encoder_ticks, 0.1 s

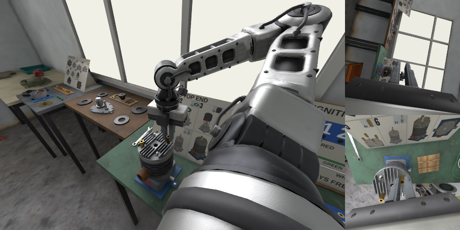R joints 21 116 -25 138 -74 71 116, 258 -353 215, 0 0 -100, -99 -15 0, 12. L joints 14 46 -2 84 -47 72 9, 480 269 220, 36 -93 0, 0 0 100, 13. Torso joints 486. Base. Head -60 34. Camera 84 -77 527, 41 -72 -57, -87 -50 0
2291,3371,1762,3615,1204,2859,3370,12,2209,2569,2023,3003,1508,2870,2146,13,486,0,0,2048,1363,2440

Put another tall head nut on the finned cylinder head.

2259,3400,1778,3611,1221,2829,3671,8,2210,2569,2023,3002,1508,2871,2146,13,486,0,0,2048,1364,2440
